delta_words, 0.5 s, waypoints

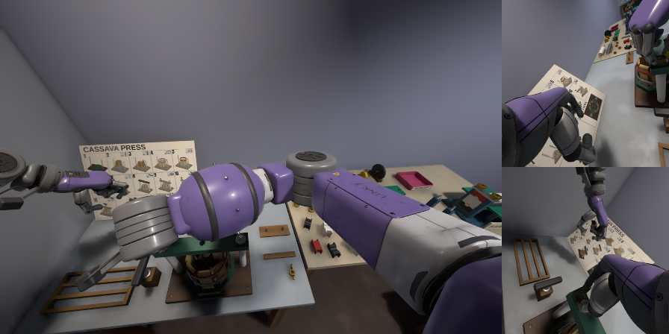R -223 405 190, 0 100 0, -67 0 75, 7, tips 12 31 124, 16 62 125, 7 44 72, -10 41 63. L -412 404 306, 0 100 0, -68 0 -73, 21, tips 17 -22 106, 17 -72 108, 6 -44 74, -10 -40 66. Base. Camera 606, 0 65 76, 100 0 0

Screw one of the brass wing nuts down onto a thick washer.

R right 1 down 1 away 1 cw 45 close 2t503502500i499499500m500500500r500500499 L right 0 open 1i500500500m500500500r500500499 B500500500
